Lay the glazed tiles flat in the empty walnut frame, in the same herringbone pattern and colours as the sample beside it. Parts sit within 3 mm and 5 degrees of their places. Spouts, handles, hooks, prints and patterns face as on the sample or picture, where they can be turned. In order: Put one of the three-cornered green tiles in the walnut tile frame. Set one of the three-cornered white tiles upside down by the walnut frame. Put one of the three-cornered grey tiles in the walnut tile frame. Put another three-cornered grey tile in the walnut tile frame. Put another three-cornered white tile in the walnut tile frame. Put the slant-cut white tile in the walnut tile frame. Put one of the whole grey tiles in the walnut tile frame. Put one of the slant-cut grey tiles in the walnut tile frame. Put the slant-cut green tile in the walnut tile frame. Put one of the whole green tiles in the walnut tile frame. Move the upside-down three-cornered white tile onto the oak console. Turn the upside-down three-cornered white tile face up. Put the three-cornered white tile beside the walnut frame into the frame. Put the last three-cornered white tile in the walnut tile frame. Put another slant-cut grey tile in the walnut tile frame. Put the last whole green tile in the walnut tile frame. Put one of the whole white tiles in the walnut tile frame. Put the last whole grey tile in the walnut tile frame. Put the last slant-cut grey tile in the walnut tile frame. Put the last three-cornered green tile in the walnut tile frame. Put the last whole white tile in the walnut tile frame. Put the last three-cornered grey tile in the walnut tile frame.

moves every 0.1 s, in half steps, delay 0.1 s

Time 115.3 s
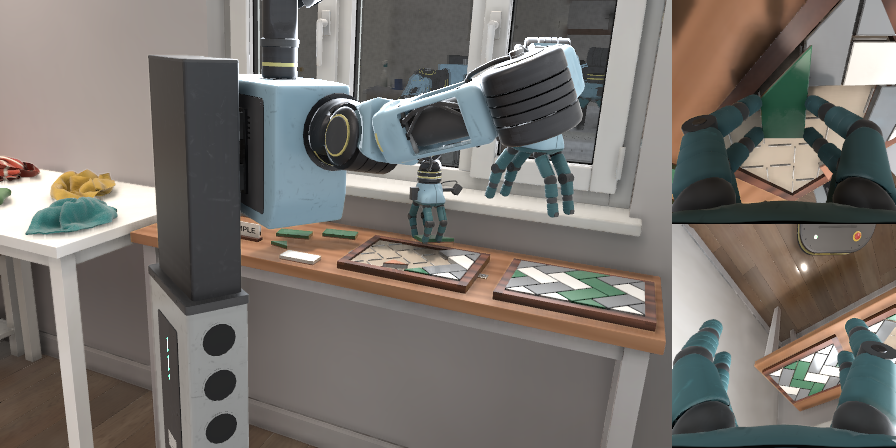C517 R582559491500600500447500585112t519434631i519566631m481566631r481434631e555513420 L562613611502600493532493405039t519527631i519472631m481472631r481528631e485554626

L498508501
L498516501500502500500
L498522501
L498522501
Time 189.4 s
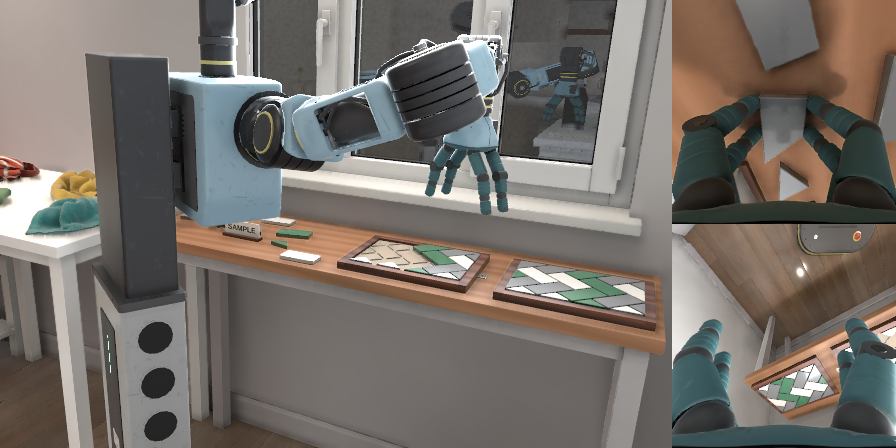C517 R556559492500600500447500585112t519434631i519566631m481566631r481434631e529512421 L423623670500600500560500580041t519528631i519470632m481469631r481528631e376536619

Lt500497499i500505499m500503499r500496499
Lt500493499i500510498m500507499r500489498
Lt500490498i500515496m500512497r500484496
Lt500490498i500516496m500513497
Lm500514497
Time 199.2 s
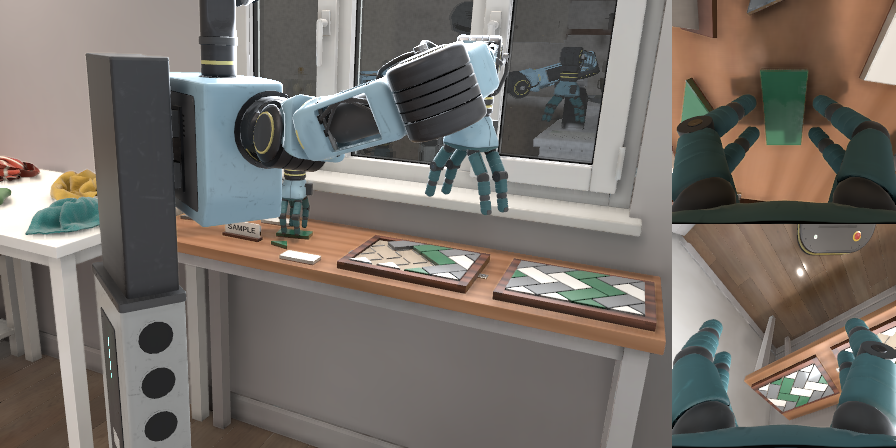C517 R556559492500600500447500585112t519434631i519566631m481566631r481434631e529512421 L477621647500600500523500597052t519535631i519466631m481466631r481535631e407536637

L499510498
hold
L499500498
hold
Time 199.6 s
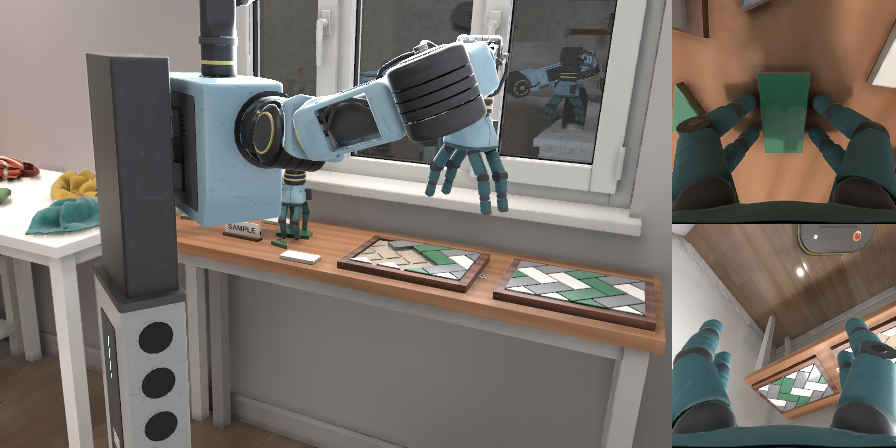C517 R556559492500600500447500585112t519434631i519566631m481566631r481434631e529512421 L477623647500600500523500597053t519535631i519466631m481466631r481535631e407536637

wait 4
L501500497
hold
hold
hold
Lt500494500i500505500m500505500r500494500
Lt500489500r500490500
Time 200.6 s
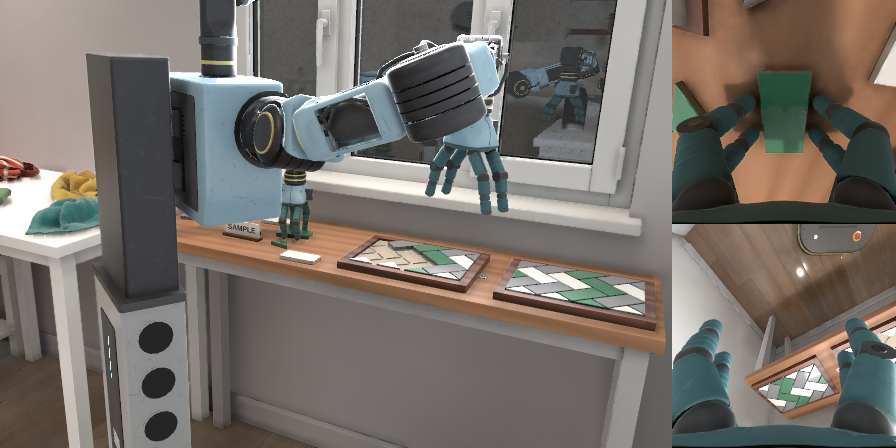C517 R556559492500600500447500585112t519434631i519566631m481566631r481434631e529512421 L477623647500600500523500597052t519535631i519466631m481466631r481535631e408537637

Lt500495500i500505500m500505500r500495500
Lt500495500i500505500m500505500r500494500
Lt500499499i500503499m500502499r500497499
Lt500495499i500507498m500507498r500492498
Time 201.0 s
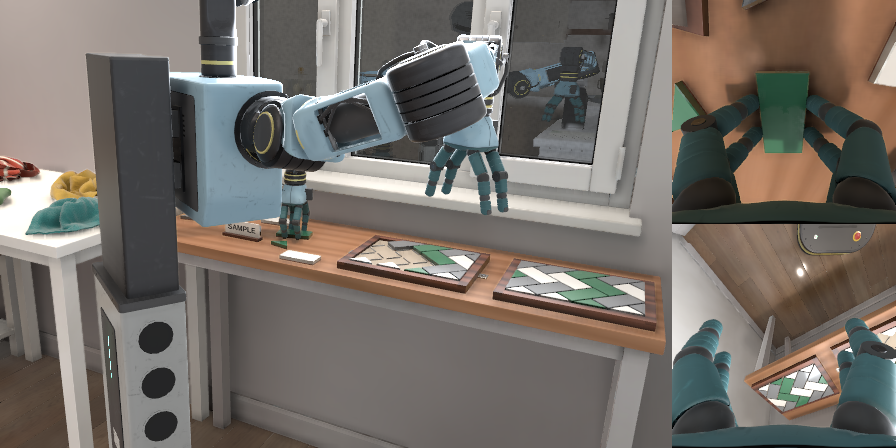C517 R556559492500600500447500585112t519434631i519566631m481566631r481434631e529512421 L477623647500600500523500597041t519528631i519470631m481470631r481528631e408537637

Lt500492498i500512497m500512497r500487497
Lt500491498i500514497m500514497r500486497
Lt500491498
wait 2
L497492499
L501482497
L509470492498496501500
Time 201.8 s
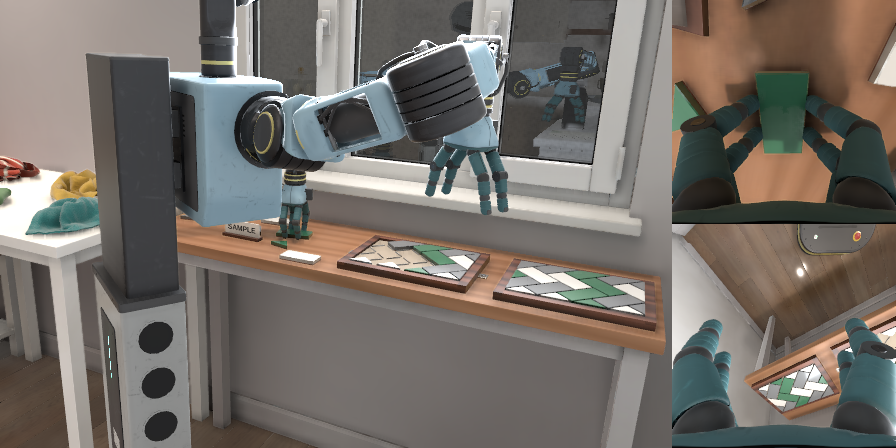C517 R556559492500600500447500585112t519434631i519566631m481566631r481434631e529512421 L477623647500600500523500597039t519526631i519471631m481471631r481527631e407536637

L523460480498492501500
L549458458497486499500e534486508
L573460436494482499500e557486512
L596470416493480497500e584486513
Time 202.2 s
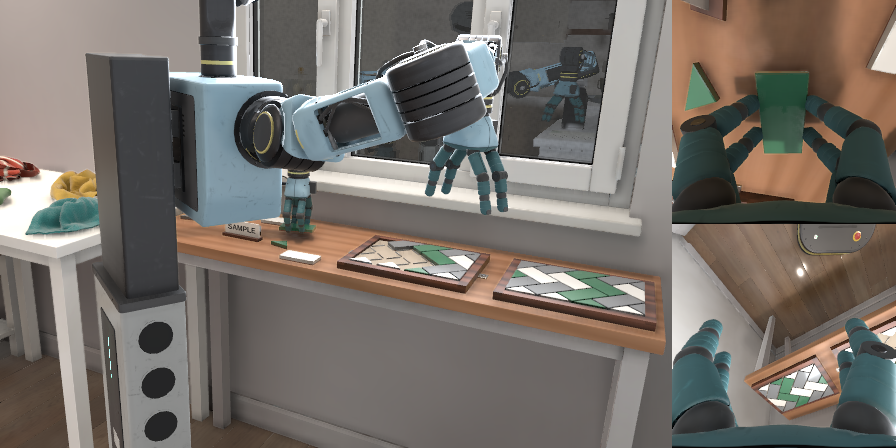C517 R556558492500600500447500585112t519434631i519566631m481566631r481434631e529512421 L482617642500600499517501599039t519526631i519471631m481471631r481527631e412534638

L609478405492478498500e605492509
L619486398493476497500e620494503
L620494395492476498500
L622498394491476497500
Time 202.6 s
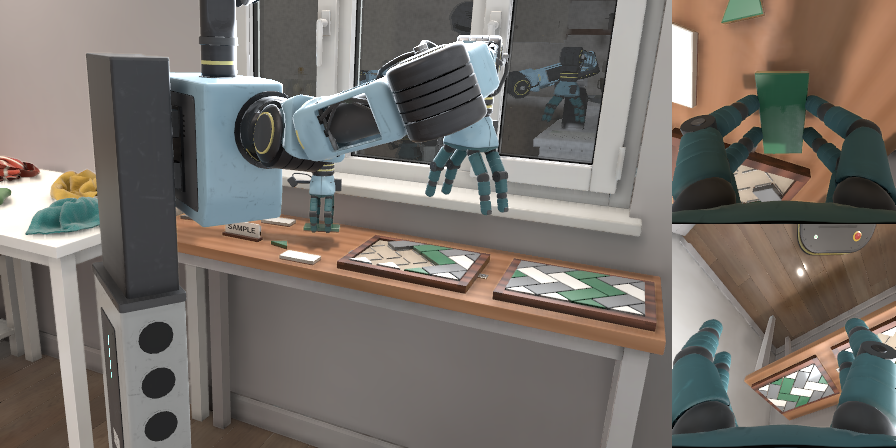C517 R556559492500600500447500585112t519434631i519566631m481566631r481434631e529512421 L501613626501600495504505600039t519526631i519471631m481471631r481527631e431533639

L622498394491478497500
L623498393492478496500
L622498394491478497500
L622498394491476497500
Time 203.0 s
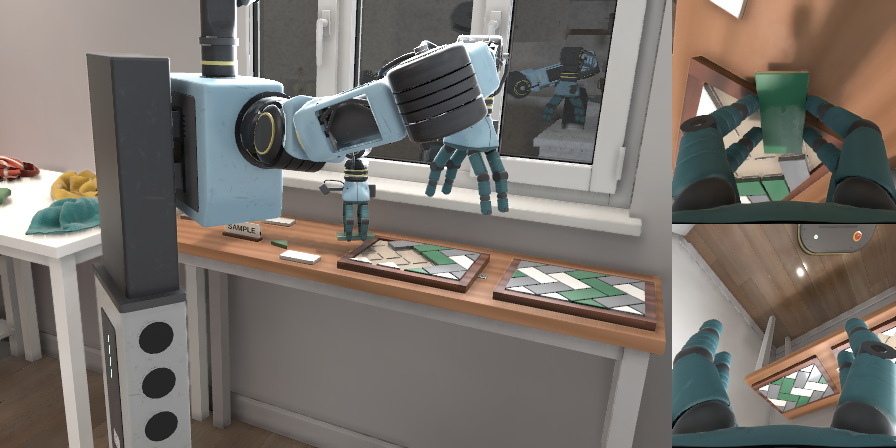C517 R556559492500600500447500585112t519434631i519566631m481566631r481434631e529513421 L522613608503600491490510599039t519526631i519471631m481471631r481527631e453536633

L620498395491476497500
L611498403492476498500e603514421
L599498414492478498500
L573498436493482497500
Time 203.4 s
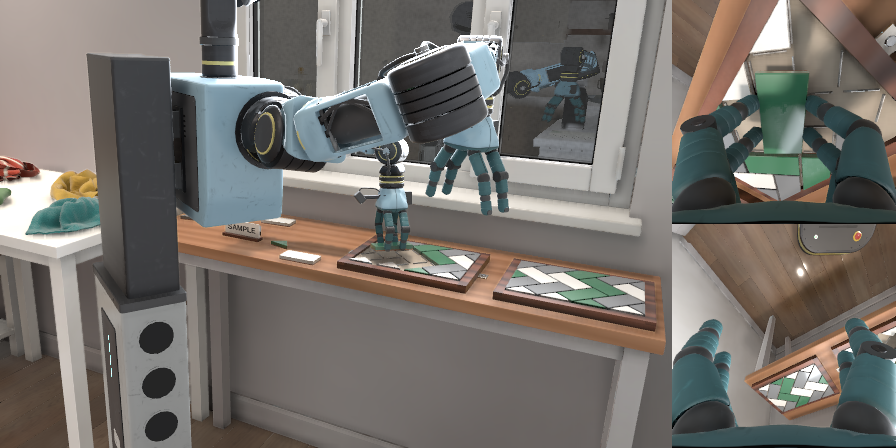C517 R557559491500600500447500585112t519434631i519566631m481566631r481434631e529512420 L543613591504599486476515596039t519526631i519471631m481471631r481527631e472538620

L547500456495486496500
L524498479
hold
hold
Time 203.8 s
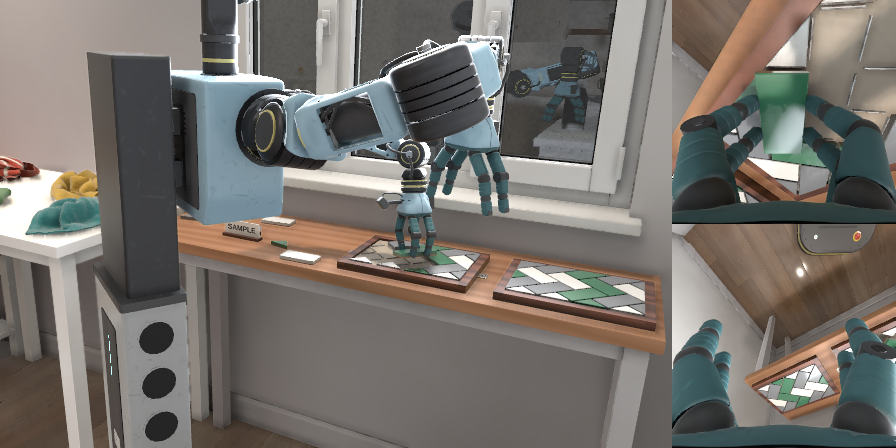C517 R556559491500600500447500585112t519434631i519566631m481566631r481434631e529512420 L551613583506598484469517594039t519526631i519471631m481471631r481527631e477539614

hold
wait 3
L497500502
hold
hold
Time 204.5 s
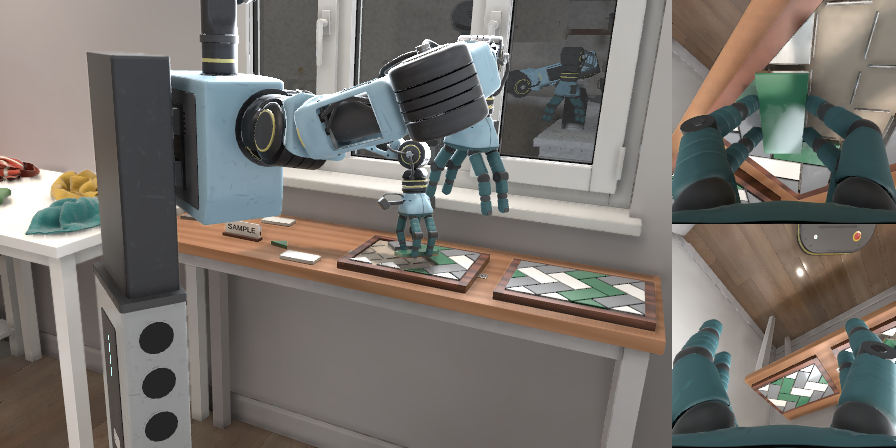C517 R556559491500600500447500585112t519434631i519566631m481566631r481434631e529512420 L551613583507598484469518594039t519526631i519471631m481471631r481527631e477540614

L497498502
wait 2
L497508502
L497516502498500501500
L497522502
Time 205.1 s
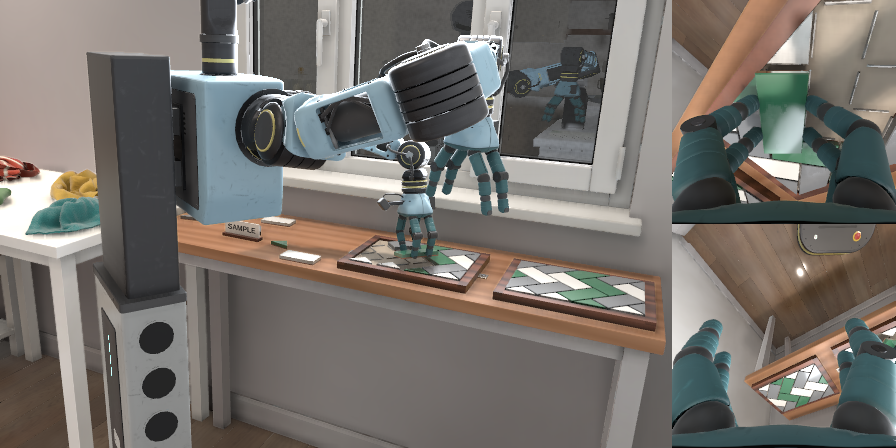C517 R556559491500600500447500585112t519434631i519566631m481566631r481434631e529512420 L551614584506598483469518593039t519526631i519471631m481471631r481527631e477540614

L498522501
L497518499
L497514499
hold
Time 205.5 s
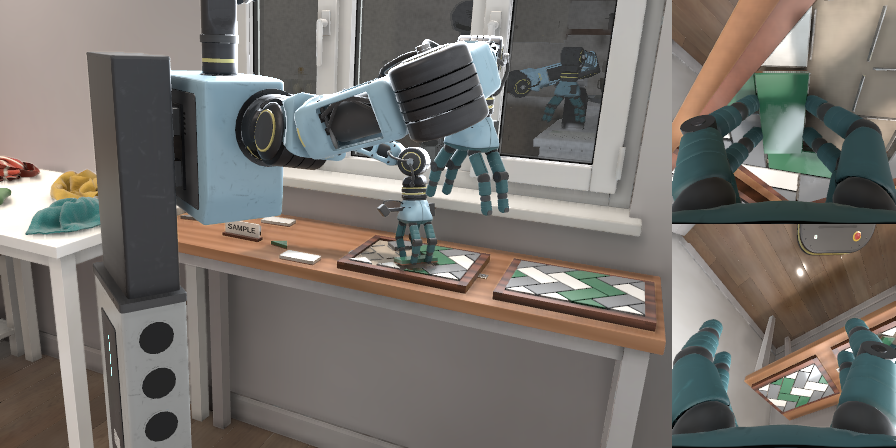C517 R556559491500600500447500585112t519434631i519566631m481566631r481434631e529512420 L551618584506598483469518593039t519526631i519471631m481471631r481527631e477542613

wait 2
Lt500494499i500510498m500510498r500490497
Lt500498500i500503500m500503500r500497500
Lt500501500i500499500m500499500r500501500
Lt500503500i500497500m500497500r500503500
Lt500504500i500496500m500496500r500504500
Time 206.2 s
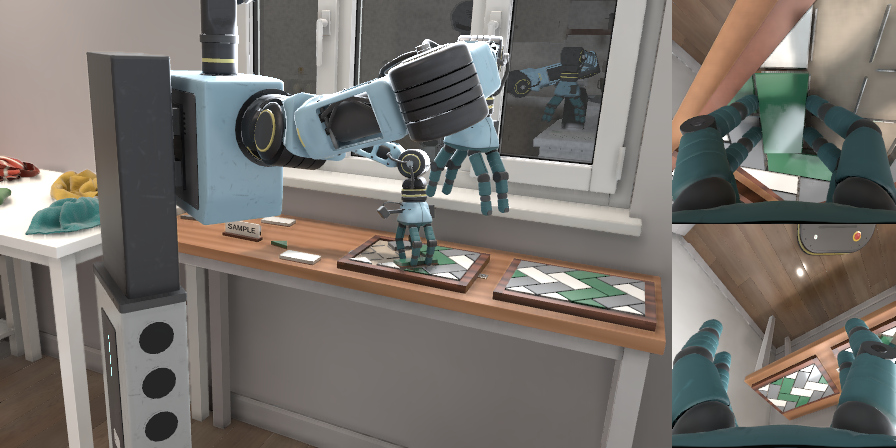C517 R556559491500600500447500585112t519434631i519566631m481566631r481434631e529512420 L551618584506598483469518593043t519528631i519469631m481469631r481529631e477542613

hold
Lt500503500i500499500m500499500r500504500
hold
Lt500502500r500502500
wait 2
L497492499
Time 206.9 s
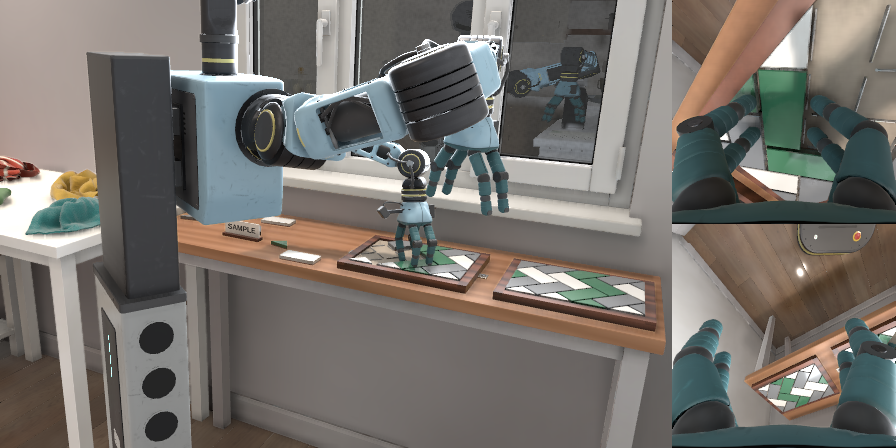C517 R556559491500600500447500585112t519434631i519566631m481566631r481434631e529512420 L551618584506598483469518593050t519533631i519466631m481467631r481533631e477542613

L497484502
L488470511503502501500
L475462524503506501500
L452468547504512499500
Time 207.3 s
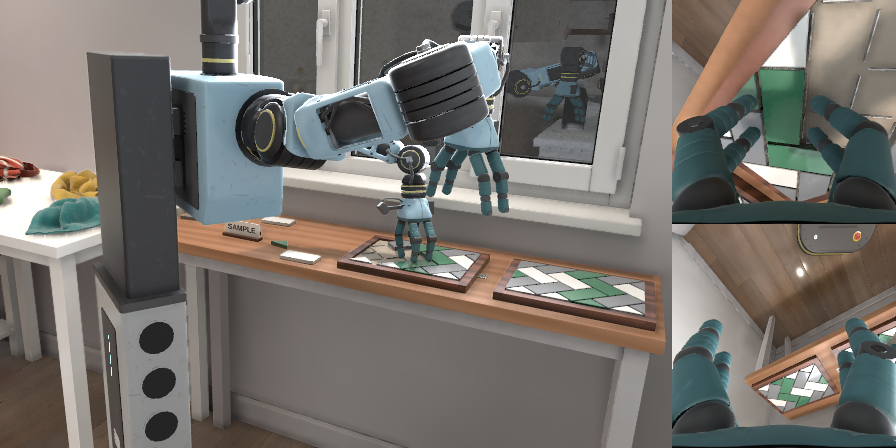C517 R557559491500600500447500585112t519434631i519566631m481566631r481434631e529512420 L550614585506599484470517594050t519533631i519466631m481467631r481533631e476540615

L429480570504518499500
L407490591506522498500
L392494604506524498500
L383498613507524500500
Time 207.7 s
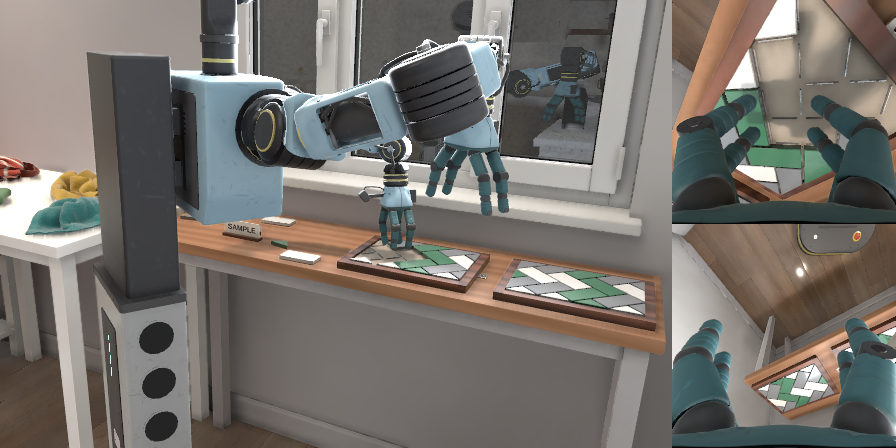C517 R556559492500600500447500585112t519434631i519566631m481566631r481434631e529512420 L534612601506599487484514598050t519533631i519466631m481467631r481533631e462537627

L380500615506524501500
L381500617507524503500
L381500617506524501500
L381500617506524501500
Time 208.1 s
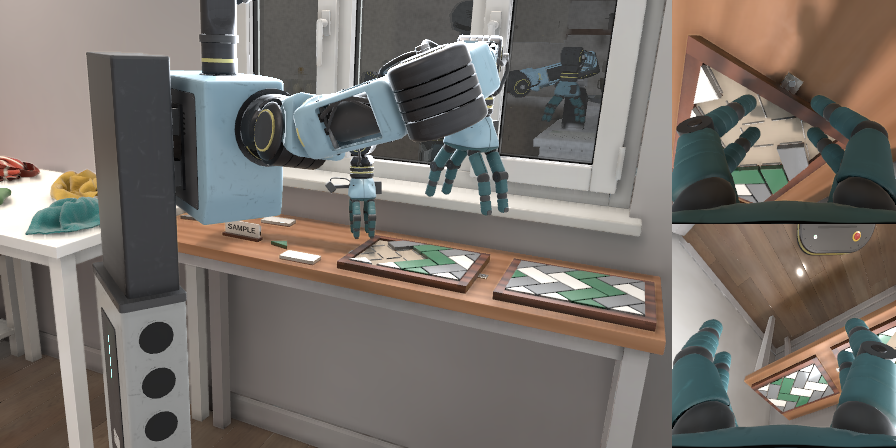C517 R556559492500600500447500585112t519434631i519566631m481566631r481434631e529512420 L516612619504599490496510599050t519533631i519466631m481467631r481533631e442535637

L381500617508524502500
L381500617508524502500
L381500617507524503500
L381500617507524503500
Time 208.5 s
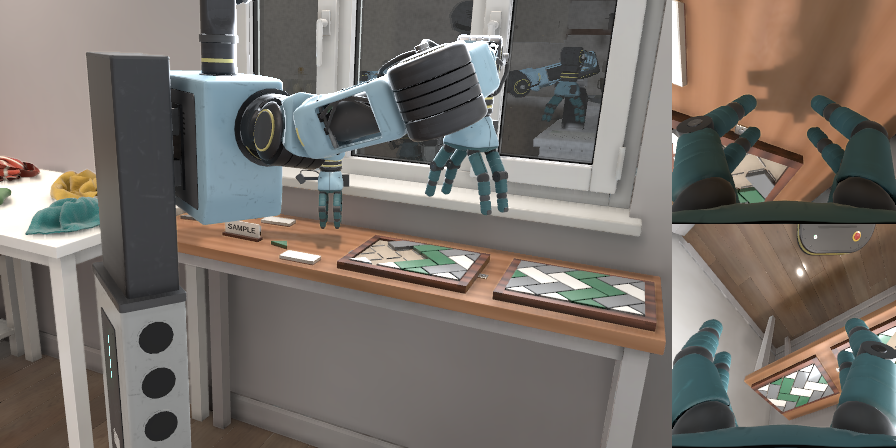C517 R556559492500600500447500585112t519434631i519566631m481566631r481434631e529512420 L497612639503600493510507599050t519533631i519466631m481467631r481533631e421535639

L381500617507522503500
L381504617507522503500
L383510613507524503500
L390516605507524503500
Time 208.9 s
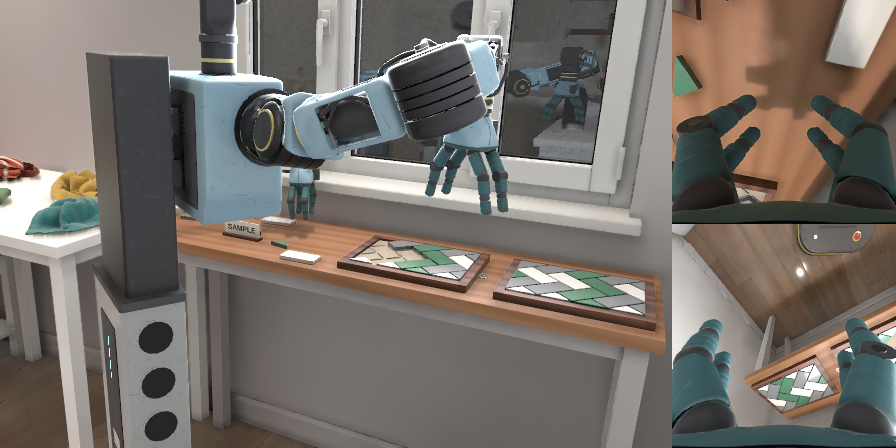C517 R556559492500600500447500585112t519434631i519566631m481566631r481434631e529512420 L476612659502600496524504597050t519533631i519466631m481467631r481533631e406535637

L403520592508522502500
L427518571507518503500
L450516548506514501500
L475508524
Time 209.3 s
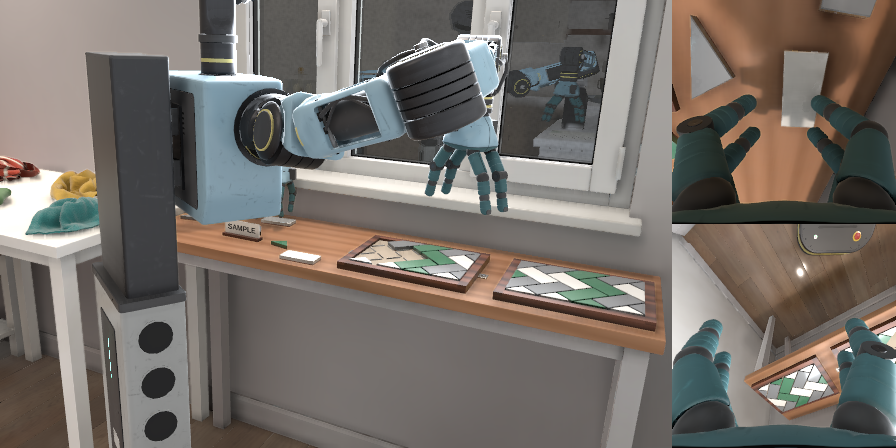C517 R556559492500600500447500585112t519434631i519566631m481566631r481434631e529512420 L463616673501600499535501594050t519533631i519466631m481467631r481533631e401535635

L490504509503504501500
L496500501
hold
hold
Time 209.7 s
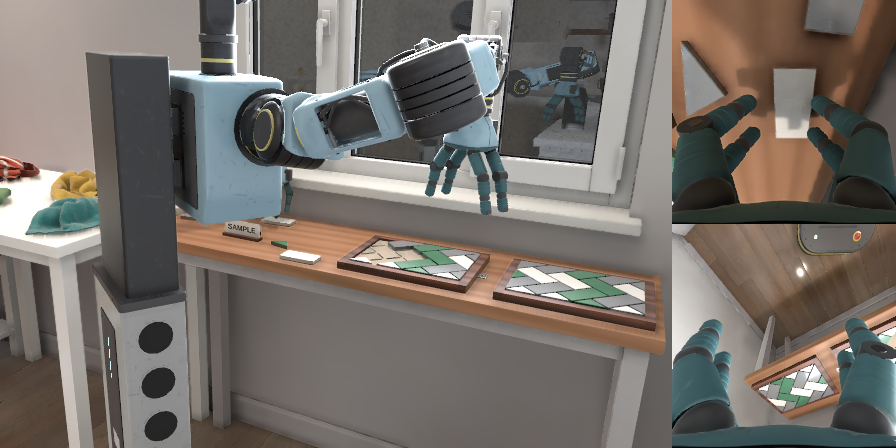C517 R556559492500600500447500585112t519434631i519566631m481566631r481434631e529512421 L461616674500600500536500593050t519533631i519466631m481467631r481533631e401535635

L499498498
hold
L501498497
L502498496
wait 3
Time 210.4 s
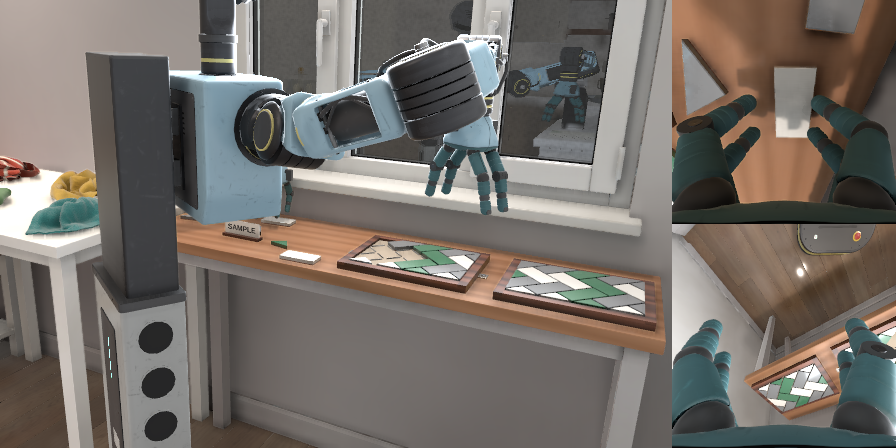C517 R556559492500600500447500585112t519434631i519566631m481566631r481434631e529512421 L462616674500600500536500593050t519533631i519466631m481467631r481533631e401535635

L502510506t500502500i500499500m500498500r500502500
L505520511
L506530513
L505530511
L502526506
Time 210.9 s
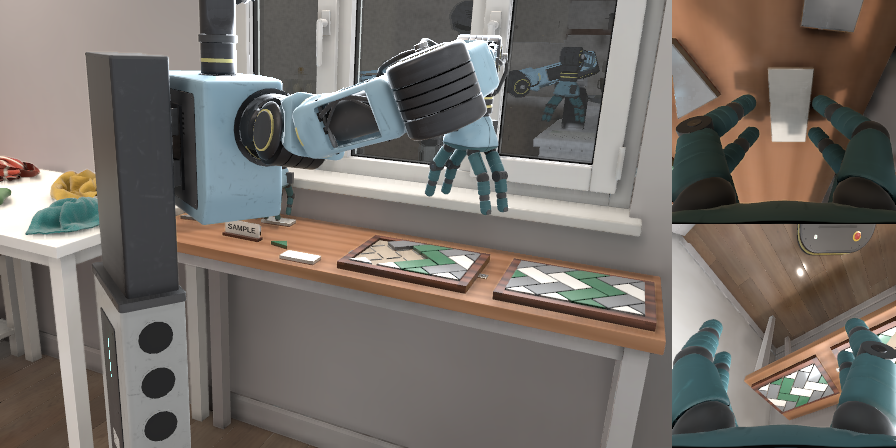C517 R556559492500600500447500585112t519434631i519566631m481566631r481434631e529512421 L463620676500600500536500593052t519534631i519466631m481465631r481535631e404536636

L499518503
hold
hold
L499500498
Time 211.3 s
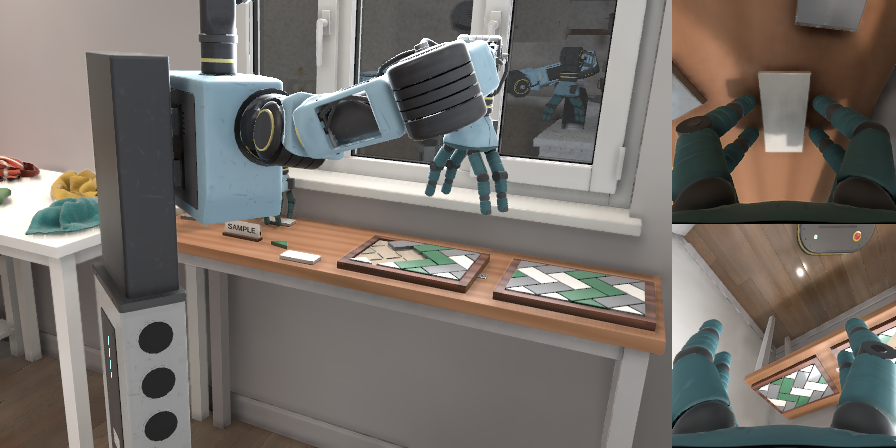C517 R556559492500600500447500585112t519434631i519566631m481566631r481434631e529512420 L463623677500600500536500593052t519535631i519466631m481465631r481535631e405537636

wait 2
Lt500490500i500505500m500510500r500490500
hold
Lt500495500i500505500m500505500r500495500
Li500505500m500500499
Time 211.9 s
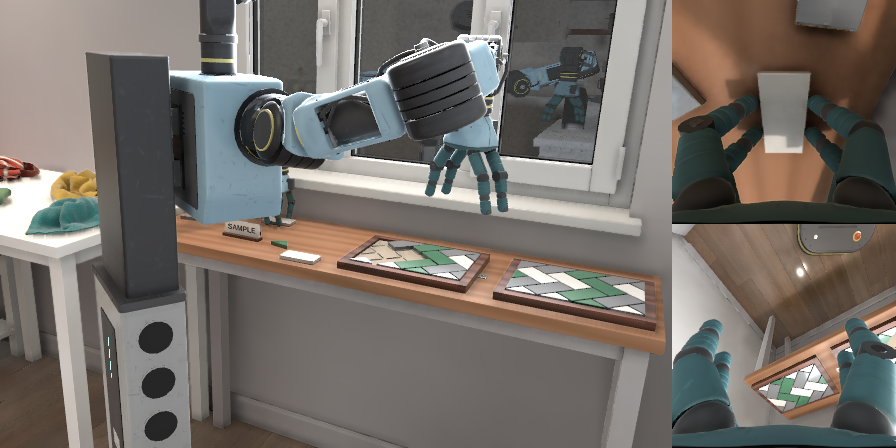C517 R556559492500600500447500585112t519434631i519566631m481566631r481434631e529512420 L463623677500600500536500593042t519527631i519469631m481471631r481528631e405537636

Lt500497500m500505499r500495499
Lt500493499i500508499m500511498r500489498
Lt500490498i500513497m500515497r500484496
hold
Lm500515497
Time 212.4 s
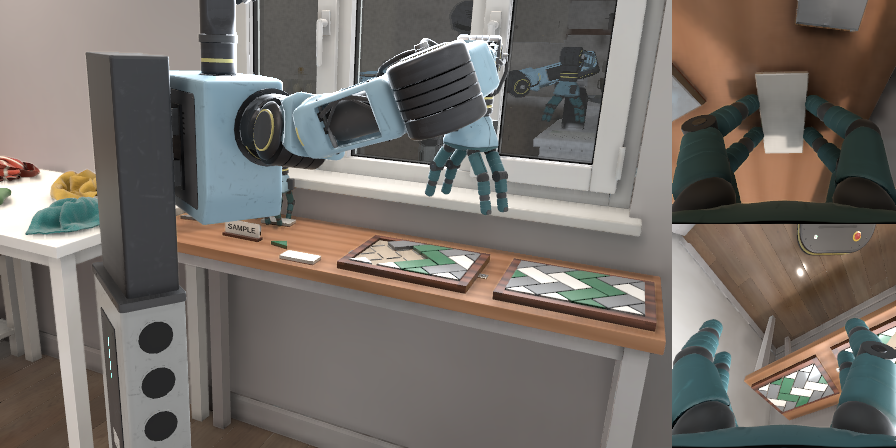C517 R556559492500600500447500585112t519434631i519566631m481566631r481434631e529512420 L463623677500600500536500593039t519526631i519471631m481472631r481527631e405537636

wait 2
L499492498
L501484497
L507468486500504500500
L517458472500508500500
L542456455501518497500
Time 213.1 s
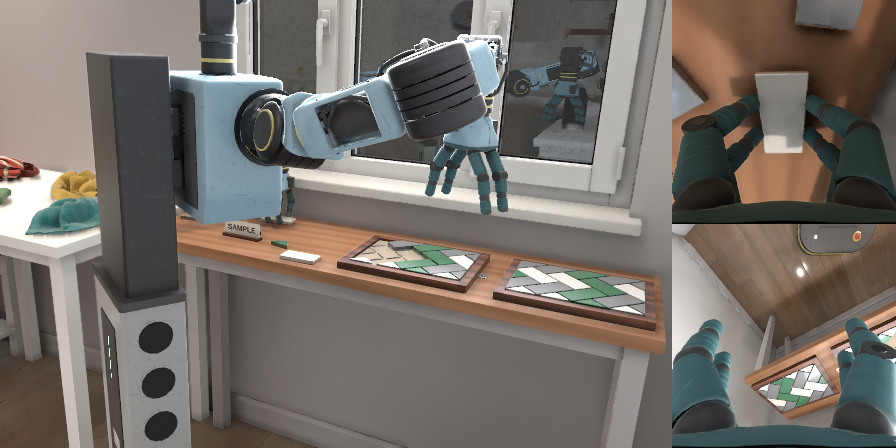C517 R556559492500600500447500585112t519434631i519566631m481566631r481434631e529512420 L464620676500600500538500593039t519526631i519471631m481472631r481527631e404536636

L566462441502524496500
L591470427501528494500
L606478417502530496500
L612488408501530494500
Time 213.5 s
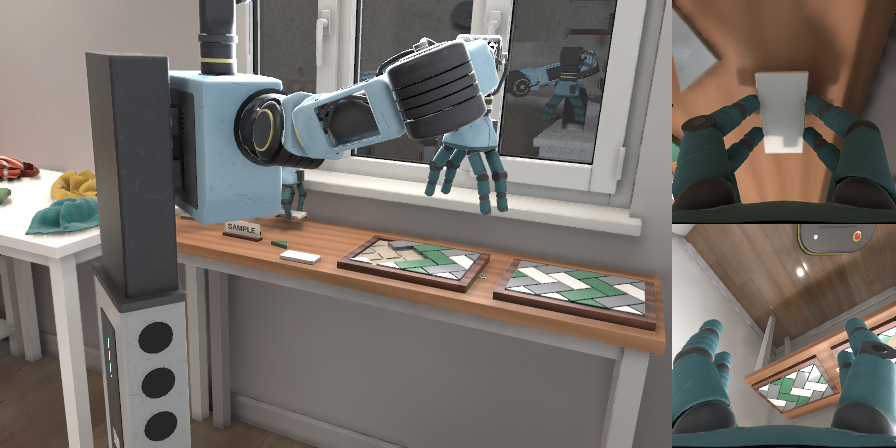C517 R556559492500600500447500585112t519434631i519566631m481566631r481434631e529512421 L475614666502600501550498587039t519526631i519471631m481472631r481527631e408536637

L612494405503530493500e574502513
L611496403503530493500e582500510
L611496403503530493500e591500506
L611498403504530495500
